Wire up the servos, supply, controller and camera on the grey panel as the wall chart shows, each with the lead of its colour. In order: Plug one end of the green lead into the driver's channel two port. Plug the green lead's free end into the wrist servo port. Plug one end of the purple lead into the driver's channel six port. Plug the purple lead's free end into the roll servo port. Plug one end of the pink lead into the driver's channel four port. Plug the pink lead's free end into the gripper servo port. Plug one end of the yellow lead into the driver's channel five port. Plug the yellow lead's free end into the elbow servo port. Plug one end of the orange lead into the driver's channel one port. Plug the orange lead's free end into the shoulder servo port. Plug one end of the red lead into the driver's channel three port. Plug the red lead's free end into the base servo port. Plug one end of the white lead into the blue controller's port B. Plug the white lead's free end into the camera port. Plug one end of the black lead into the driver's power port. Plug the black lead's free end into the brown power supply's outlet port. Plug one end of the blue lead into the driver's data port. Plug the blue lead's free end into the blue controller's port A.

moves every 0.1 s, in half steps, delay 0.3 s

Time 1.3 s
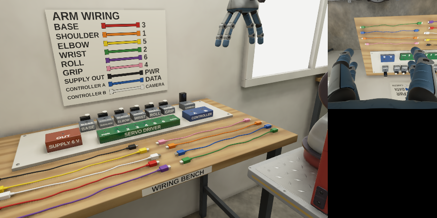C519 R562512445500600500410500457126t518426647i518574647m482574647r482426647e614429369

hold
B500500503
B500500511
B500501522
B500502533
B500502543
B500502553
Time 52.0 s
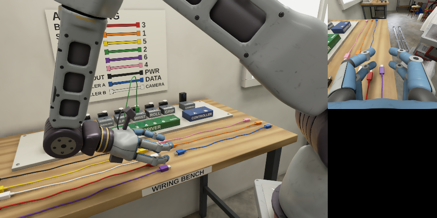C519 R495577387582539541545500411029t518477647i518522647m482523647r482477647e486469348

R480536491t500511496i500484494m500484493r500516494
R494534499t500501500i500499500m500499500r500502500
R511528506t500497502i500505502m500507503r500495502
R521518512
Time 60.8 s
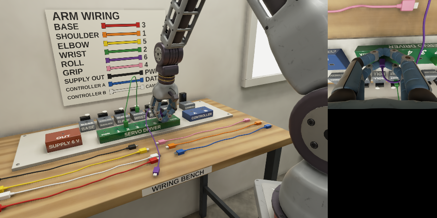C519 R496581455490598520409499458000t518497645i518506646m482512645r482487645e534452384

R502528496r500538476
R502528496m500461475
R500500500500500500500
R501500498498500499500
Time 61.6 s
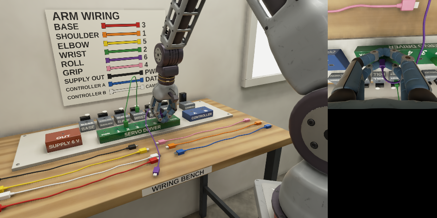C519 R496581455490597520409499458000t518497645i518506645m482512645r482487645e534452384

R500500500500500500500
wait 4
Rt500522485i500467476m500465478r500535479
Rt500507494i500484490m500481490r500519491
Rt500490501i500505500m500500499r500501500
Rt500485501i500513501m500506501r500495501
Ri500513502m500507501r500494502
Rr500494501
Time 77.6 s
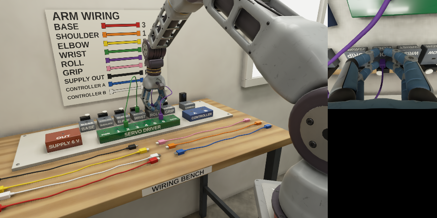C519 R486581486495599513409500458013t518485646i518513645m482516646r482484646e527473403

R500488500498500499500m500499500r500501500
R501470498496500498500
R501448498
R500432500
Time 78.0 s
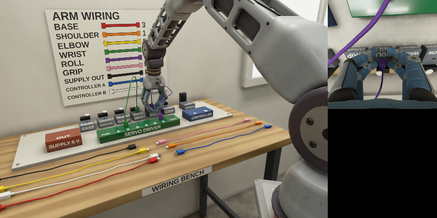C519 R486581486495599513409500458021t518481647i518518647m482519647r482481646e526473403

R500414500
R500400500
R501392498
R501392498499500502500i500501500m500501500
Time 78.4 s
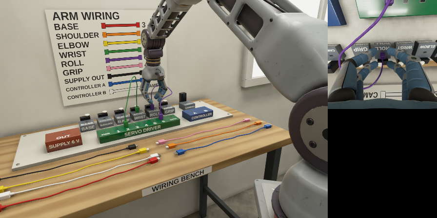C519 R486569486495599512409501458021t518481647i518518647m482518647r482481647e528470401

R504392489494504503500
R506398476488510505500t500499500r500499500
R510420460481518506500i500501500m500501500
R514446450476522507500
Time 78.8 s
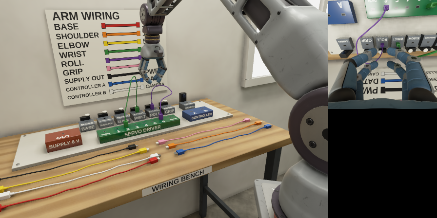C519 R487547486495599511409500459022t518481647i518519647m482519647r482481647e530463396

R515470444473526508500t500498500i500502500m500502500r500498500
R515486444473526508500t500499500i500501500m500501500r500499500
R515496444472526510500t500498500i500502500m500502500r500498500
R515500447472526510500t500499500i500501500m500501500r500499500
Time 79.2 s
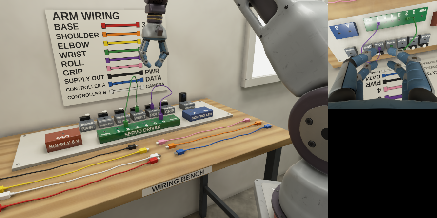C519 R489532477491600499405491472023t518480647i518520647m482520647r482480647e534458392

R515502449472526510500t500498500i500502500m500502500r500498500
R512506449472526510500t500499500i500501500m500501500r500499500
R514510450472526510500t500499500i500501500m500501500r500499500
R515510451475526509500i500501500
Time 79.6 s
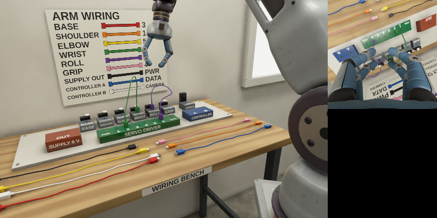C519 R491531465482597482402481493027t518478647i518521647m482521647r482479647e538454390

R513512452473526508500
R512514454472526510500
R511518458472526510500
R511520458474526511500
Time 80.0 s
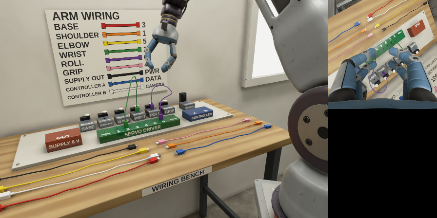C519 R494533454471591469405475516029t518477647i518523647m482522647r482478647e542451387

R512524461474526511500
R513526464473526508500
R513530468473526508500
R512534470474526511500
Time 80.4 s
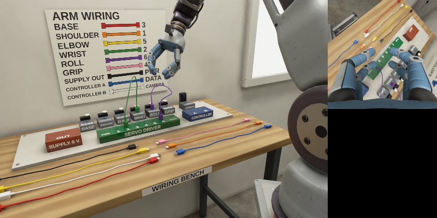C519 R496536445458581459412474539030t518477647i518523647m482523647r482478647e547449386

R514540474474526511500
R513544477473526508500
R512550482473526508500
R510554485474526511500
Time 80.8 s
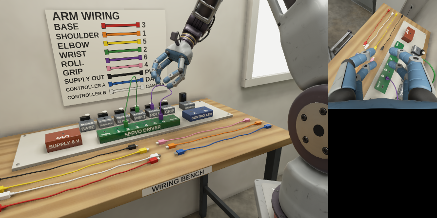C519 R498542438444569454423477560030t518477647i518523647m482523647r482478647e550449387

R509560487474526511500
R507566488475526509500
R501574487475524509500
R494578485477522508500
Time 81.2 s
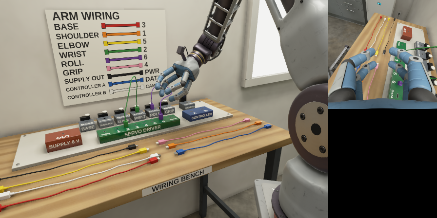C519 R500552434431556454437486577030t518477647i518523647m482523647r482478647e554453392

R489574487481520506500
R486562488486516504500
R487548491491510504500
R490532492495506502500
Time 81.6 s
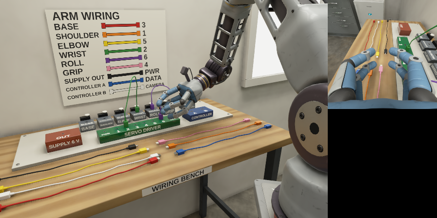C519 R499568431420543458452497588030t518477647i518523647m482523647r482478647e555461402

R495518497
hold
hold
hold
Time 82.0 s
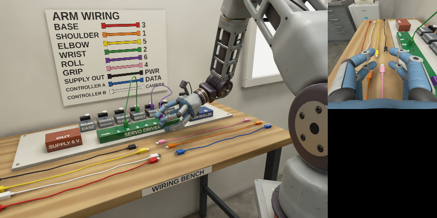C519 R497576429417539461458502591030t518477647i518523647m482523647r482478647e554468408

hold
R506506501t500503500i500497500m500496500r500503500
R514512503t500504499i500494498m500494498r500506498
R519520506t500513496i500480493m500480493r500520493
R523524508501500503500t500502500i500498500m500499500r500501500
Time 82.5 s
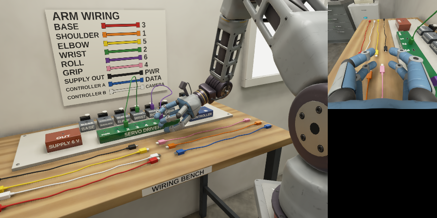C519 R496577429417539461458502591030t518477647i518523647m482523647r482478647e554469408

R525530509t500507498i500490497m500490497r500510497
R523532508502502501500t500495502i500508503m500509503r500491503
R515534506i500506502
R504534500
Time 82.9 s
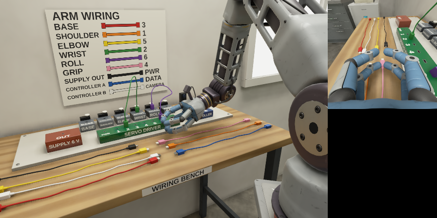C519 R501581430416538461458501591011t518485645i518512644m482512644r482488644e556472411

R488526493
R474512488
R473504487
R476502489
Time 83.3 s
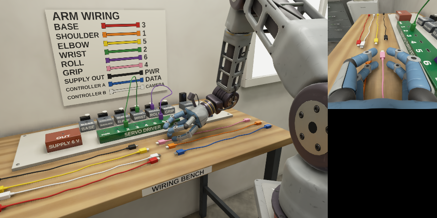C519 R503588431416538462459500591020t518482646i518518646m482518646r482482646e558477415

R482502490
R488500493
R493498496
hold
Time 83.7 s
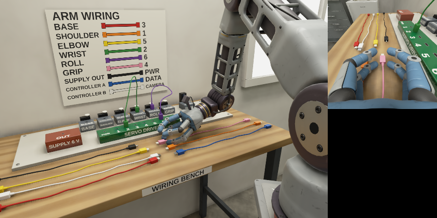C519 R498589429416539462459500591021t518481646i518518646m482519646r482481646e555478415

hold
Rt500501500i500499500m500499500r500501500
Rt500504500i500496500m500496500r500504500
hold
Rt500504500i500495500m500496500r500504500
Rt500504500i500495500m500496500r500504500
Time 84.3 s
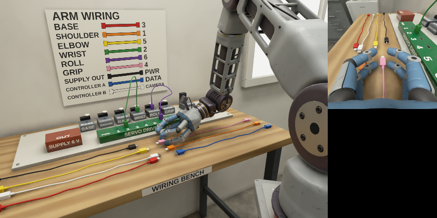C519 R496589428416539462459500591021t518481646i518518646m482519646r482481646e554477414

Rt500504500m500496500r500504500
Rt500504500i500495500m500501500r500499500
Rt500504500i500495500m500501500
Rt500504500i500495500
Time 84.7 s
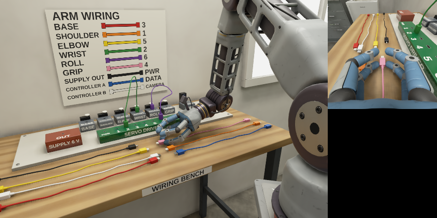C519 R497589428416539462459500591011t518486646i518513646m482515647r482485646e554477415

Rt500504500i500495500
Rt500504500i500496500
Rt500506497i500490495m500488496r500511496
Rt500501500i500498500m500498500r500501500
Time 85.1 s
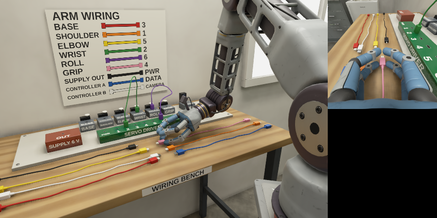C519 R497589428416539462459500591000t518492646i518508647m482516647r482484646e554477415

Rt500502499i500496498m500497499r500502499
Rt500514493i500480489m500481491r500518492
Rt500525485i500465476m500466480r500533481
Rt500530480i500459468m500460472r500540473
R500498500t500528481i500460469m500461473r500539474
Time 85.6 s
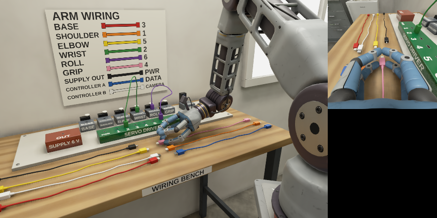C519 R497589428416539462459500591000t518493647i518506647m482514647r482485646e554477415

R496488498505496498500t500528481m500461474r500539475
R491474495511492497500
R487464491515488494500
R487462486517486494500
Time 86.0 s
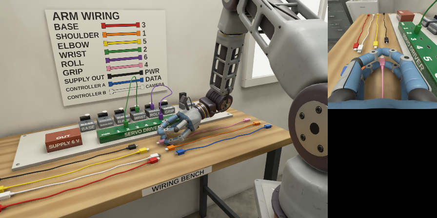C519 R497589428416539462458500591000t518495646i518504646m482512645r482487645e554477414

R486462481523482492500
R484464480528478490500
R485468478529476489500
R487472477528478490500
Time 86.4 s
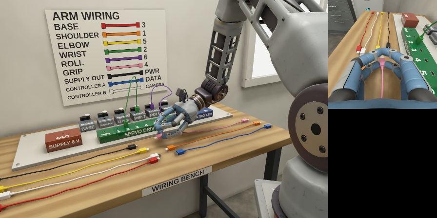C519 R494582426421546459450492586000t518495645i518505646m482512645r482487645e551470409

R487476477528478490500
R487480477529476489500
R487484477529476489500
R489486478529478489500
